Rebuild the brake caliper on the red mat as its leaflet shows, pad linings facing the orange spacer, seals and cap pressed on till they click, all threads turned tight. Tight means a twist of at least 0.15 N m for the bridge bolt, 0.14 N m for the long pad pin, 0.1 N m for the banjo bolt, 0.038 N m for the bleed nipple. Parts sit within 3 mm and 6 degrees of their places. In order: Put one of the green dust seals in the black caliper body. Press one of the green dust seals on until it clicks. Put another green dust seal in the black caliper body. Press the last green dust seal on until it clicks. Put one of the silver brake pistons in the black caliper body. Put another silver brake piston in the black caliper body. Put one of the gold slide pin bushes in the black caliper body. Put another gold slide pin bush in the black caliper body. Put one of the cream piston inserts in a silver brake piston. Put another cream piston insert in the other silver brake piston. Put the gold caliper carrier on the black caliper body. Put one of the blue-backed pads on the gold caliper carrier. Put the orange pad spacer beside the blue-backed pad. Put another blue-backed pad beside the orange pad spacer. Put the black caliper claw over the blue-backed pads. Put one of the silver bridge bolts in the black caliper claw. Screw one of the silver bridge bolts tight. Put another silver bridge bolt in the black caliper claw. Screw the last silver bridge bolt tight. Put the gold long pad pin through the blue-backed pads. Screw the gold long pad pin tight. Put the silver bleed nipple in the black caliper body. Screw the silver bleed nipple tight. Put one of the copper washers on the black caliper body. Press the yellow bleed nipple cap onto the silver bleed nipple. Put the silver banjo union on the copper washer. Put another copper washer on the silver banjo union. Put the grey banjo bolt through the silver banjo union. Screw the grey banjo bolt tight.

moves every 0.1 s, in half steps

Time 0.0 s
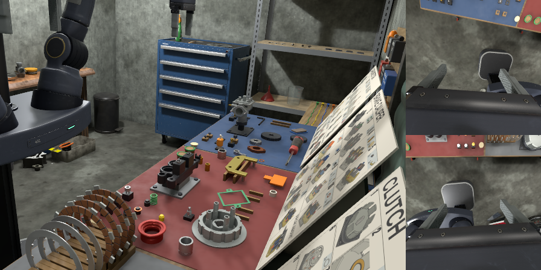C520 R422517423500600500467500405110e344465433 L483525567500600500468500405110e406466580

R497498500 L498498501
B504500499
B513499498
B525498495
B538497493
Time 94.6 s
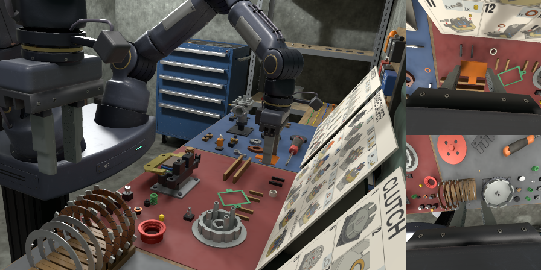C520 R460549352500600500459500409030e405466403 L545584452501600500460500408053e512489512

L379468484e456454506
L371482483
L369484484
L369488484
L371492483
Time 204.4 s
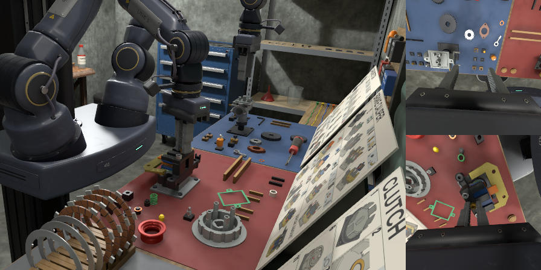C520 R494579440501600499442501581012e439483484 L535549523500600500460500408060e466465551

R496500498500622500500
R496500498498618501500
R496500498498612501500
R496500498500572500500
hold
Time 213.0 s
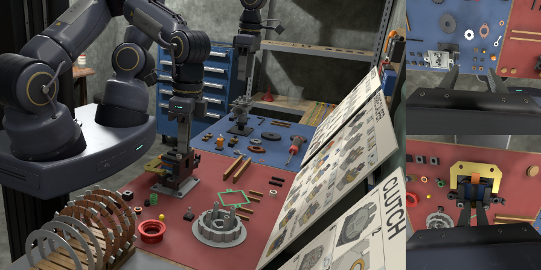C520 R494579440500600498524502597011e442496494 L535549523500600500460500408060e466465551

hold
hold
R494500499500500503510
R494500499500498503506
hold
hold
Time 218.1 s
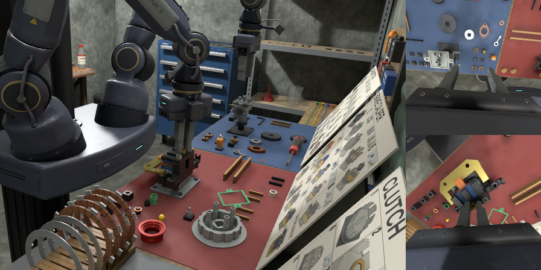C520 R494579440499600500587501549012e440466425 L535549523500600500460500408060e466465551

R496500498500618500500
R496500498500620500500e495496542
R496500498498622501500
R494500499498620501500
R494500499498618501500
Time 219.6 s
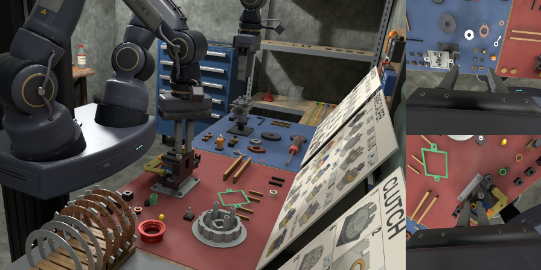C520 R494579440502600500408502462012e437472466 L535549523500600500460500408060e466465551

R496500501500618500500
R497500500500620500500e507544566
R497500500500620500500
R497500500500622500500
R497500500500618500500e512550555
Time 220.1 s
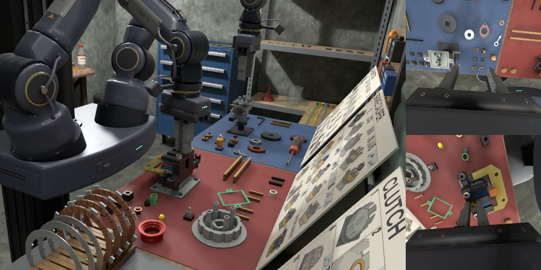C520 R494579440501600499433501574012e439482483 L535549523500600500460500408060e466465551

R497500500500620500500
R497500500500620500500
R496500498499618498500e513554542
R496500498499594498500
R496500498500546500500
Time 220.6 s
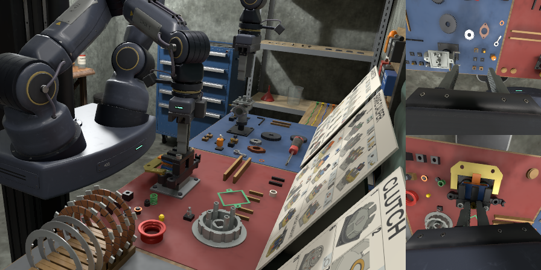C520 R494579440500600499523501597012e442496494 L535549523500600500460500408060e466465551

hold
hold
R496500498498500501510
R496500498498492501504
R496500498500450500500
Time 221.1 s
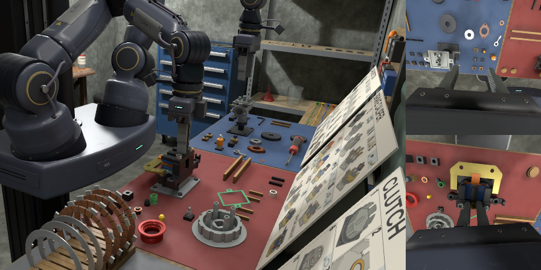C520 R494579440500600498522502597012e442496494 L535549523500600500460500408060e466465551

R496500498500406500500e491462472
R497500500500384500500
R502498496499380498500
R500498497500378500500e490452451
R499498498500380500500
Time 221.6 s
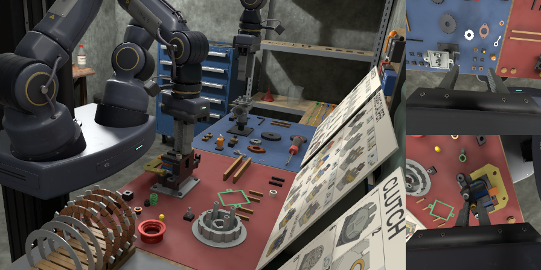C520 R494579440501600499422502563016e439484484 L535550523500600500460500408060e466465551

R498498501500378500500
R498498501500380500500e493458441
R497498500500382500500
R497498500500382500500
R497498500500380500500e500470437
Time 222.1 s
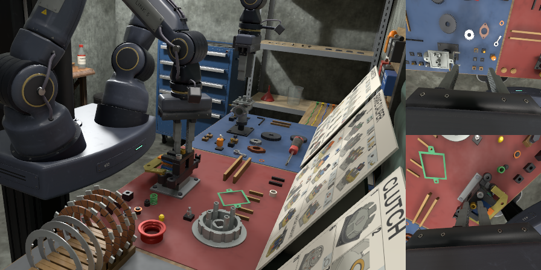C520 R494579440501600500410501457016e437472467 L535549523500600500460500408060e466465551

R497498500500380500500
R497498500501380502500
R497498500501382502500
R497500500500382500500e501488446
R497500500500382500500
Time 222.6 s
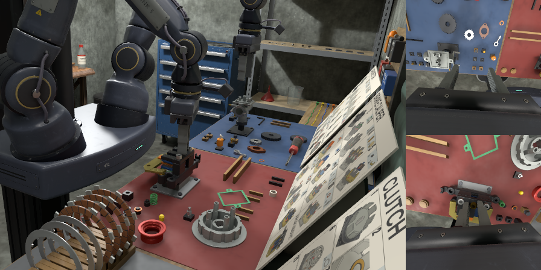C520 R494579440500600501500501400016e438467450 L535550523500600500460500408060e466465551

R496498501500380500500
R496498498500380500500
R496500498500382500500e504496456
R497498500500382500500
R497498500500382500500
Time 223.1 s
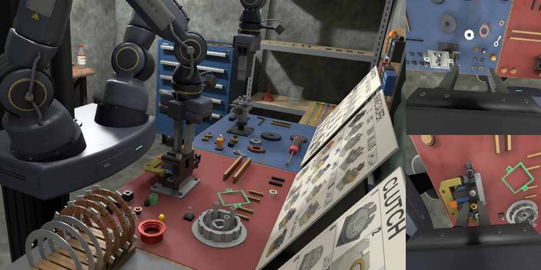C520 R494579440499600500585501447016e439465437 L535549523500600500460500408060e466465551

R497498500500382500500
R497500500500382500500e505502465
R499500498500380500500
R497500500500380500500
R497498500500380500500
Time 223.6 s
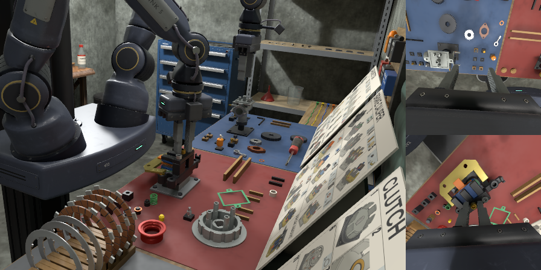C520 R494579440499600499579502561016e440466426 L535549523500600500460500408060e466465551

R497498500500380500500e503506469
R499498498500380500500
R499500498500380500500
R497500500500388500490
R497500500500432500500
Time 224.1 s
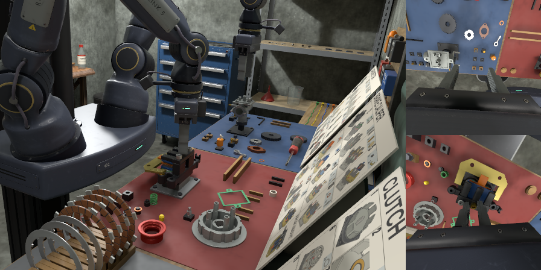C520 R494579440500600498486502599016e441468416 L535549523500600500460500408060e466465551

R497498500500476500500
R498498501500496500500
hold
hold
R499498498500508500500
R497498500500550500500e499494520
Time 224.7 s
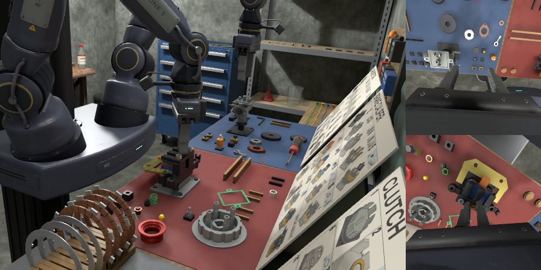C520 R494579440500600498483502599012e441468415 L535549523500600500460500408060e466465551

R497498500500596500500
R497498500499616498500
R497498500499614498500
R497498500500588500500e496496529
R496498498500558500500
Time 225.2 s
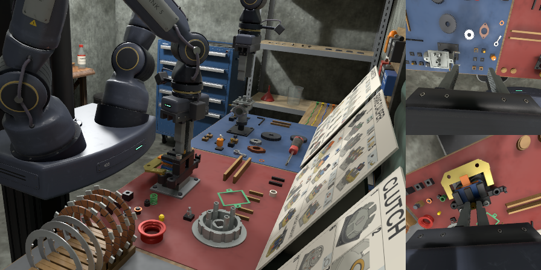C520 R494579440499600499567501574012e440466423 L535549523500600500460500408060e466465551

R496498498498542501500
R496498498498540501500
R496498498500540500500
R496498498500544500500
R496498498500572500500
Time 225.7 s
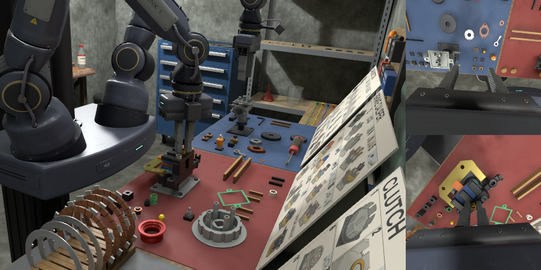C520 R494579440499600500591501542012e440466427 L535549523500600500460500408060e466465551

R496498498500602500500e499496537
R496498498498618501500
R496498498498620501500
R496500498500620500500
R494500499500618500500e496502547
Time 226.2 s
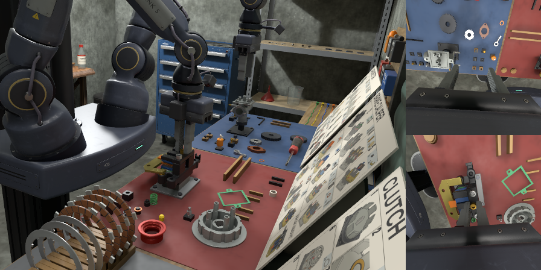C520 R494579440499600501581501442012e439465436 L535549523500600500460500408060e466465551

R494500499500618500500
R494500499501620502500
R494500499501618502500e498508557
R494500499500620503500
R494500499498620501500
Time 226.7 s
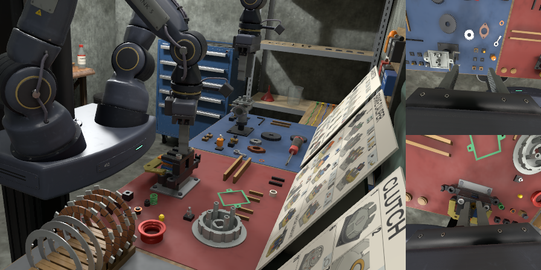C520 R494579440500600501484501401012e438467451 L535549523500600500460500408060e466465551

R494500499500620500500
R496500501500618500500e500522566
R496500501500620500500
R496500501500618500500
R496500501500620500500e505536567
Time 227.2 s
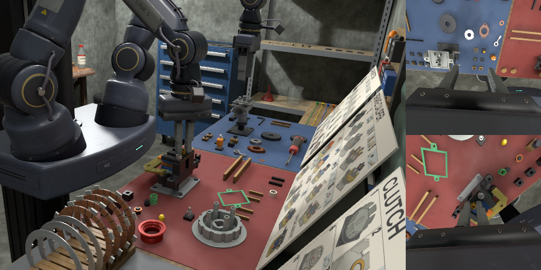C520 R494579440502600500404501471011e438473468 L535549523500600500460500408060e466465551

R496500498500620500500
R496500498500622500500
R496500498500620500500e510548564
R496500498500616500500
R497498500500490500500
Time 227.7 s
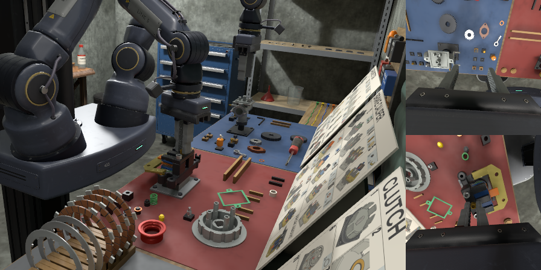C520 R494579440501600499431501573011e440484484 L535549523500600500460500408060e466465551

hold
hold
hold
hold
R497498500500510500500
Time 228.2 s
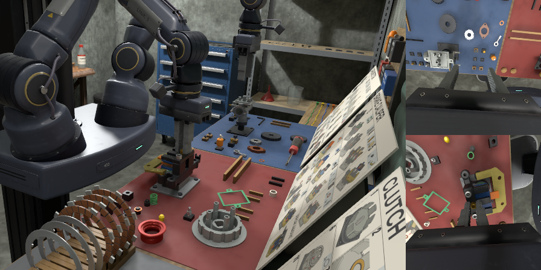C520 R494579440501600499416501554011e439481481 L535549523500600500460500408060e466465551

R497498500500522500500
R497498500500528500500
R496500498499528498500
R496500498499522498500
R496500498500514500500
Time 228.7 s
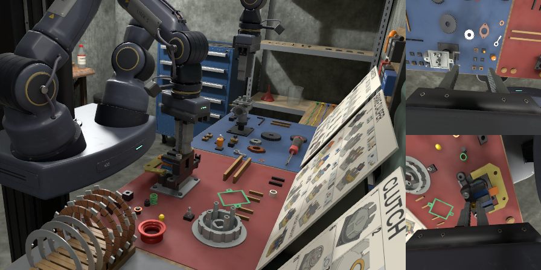C520 R494579440502600499429502570011e439483483 L535549523500600500460500408060e466465551

R496500498500512500500
R497500500500512500500
R497500500500510500500
R497500500500510500500
R497500500500510500500
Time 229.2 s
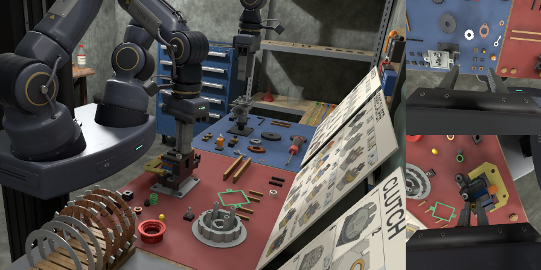C520 R494579440501600499435502576011e439484484 L535549523500600500460500408060e466465551

R497500500500510500500
R497500500500512500500
R497500500500512500500
R497500500500510500500
R496500498500512500500e501510509
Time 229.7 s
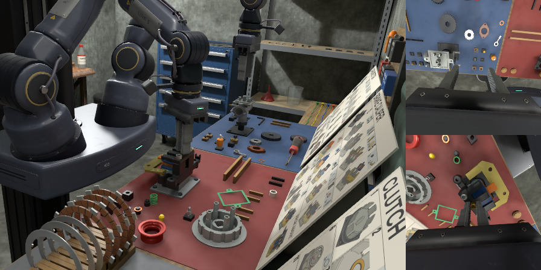C520 R494579440501600499443502582012e440485485 L535549523500600500460500408060e466465551

R496498498502518499500
R497498500500524500500
R497498500500528500500
R497498500500528500500
R497500500500518500500
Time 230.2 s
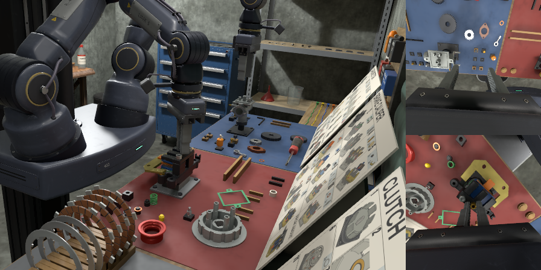C520 R494579440500600499461501592012e440488488 L535549523500600500460500408060e466466551

hold
hold
R497500500499534498500
R497500500499568498500e507532527
R496500498500584500500
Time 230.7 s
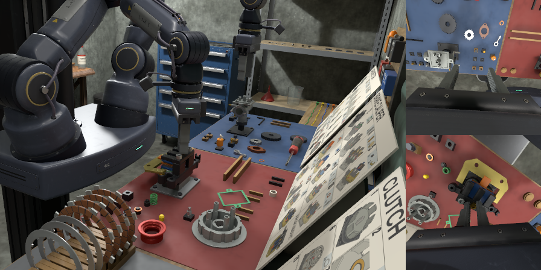C520 R494579440500600498487502599012e441491491 L535549523500600500460500408060e466465551

R497500500502578499500
R499500498500548500500
R498500497500516500500
hold
hold
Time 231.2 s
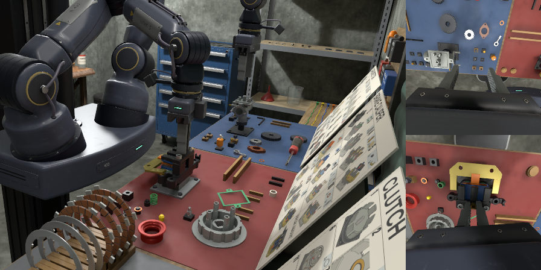C520 R494579440500600499524501597011e442495493 L535549523500600500460500408060e466465551

R498500497499500498510
R498500497499500498506
hold
hold
R497498500
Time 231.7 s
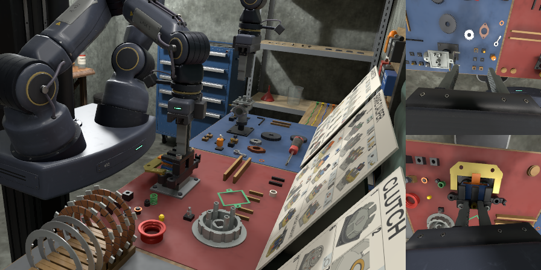C520 R494579440500600499524501597017e442495494 L535549523500600500460500408060e466465551

hold
R497492500
R497480500e497500502
R497472500
R497474500
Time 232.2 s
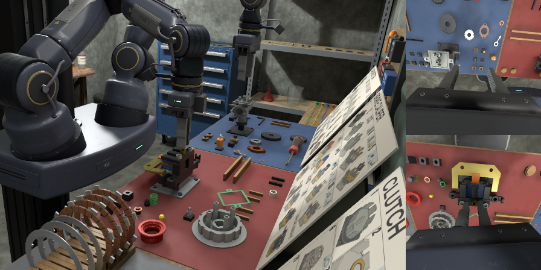C520 R494575440500600498524501597017e441495494 L535549523500600500460500408060e466465551

R497480500
hold
hold
hold
R499502498500466500500
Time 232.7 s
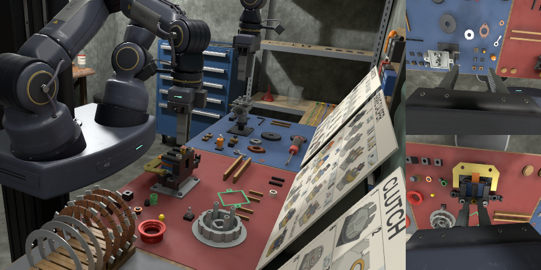C520 R494573440500600498521502598017e440494494 L535549523500600500460500408060e466465551

R499504498500430500500
R497506500500408500500
R497506500500396500500e490462465
R497506500500392500500
R497506500500390500500
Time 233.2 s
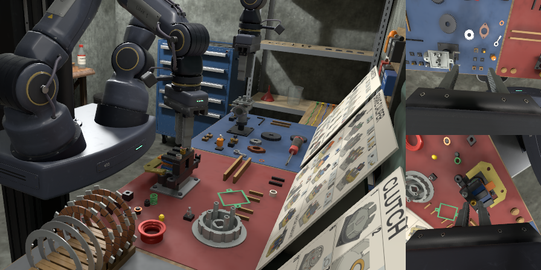C520 R494575440501600499443501582017e438484485 L535549523500600500460500408060e466465551

R497506500500390500500
R497508500500392500500
R497508500500390500500e498466448
R499506498500392500500e501472448
R497508500500410500500
